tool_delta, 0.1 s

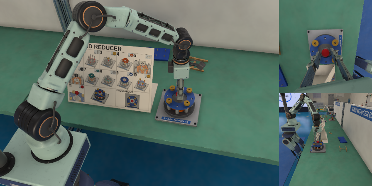R 105 909 832, 0 100 0, -3 0 -100, 40. Base. Camera 1024, -6 74 67, 100 8 0

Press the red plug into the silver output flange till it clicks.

R499500479500500500500 B500500500
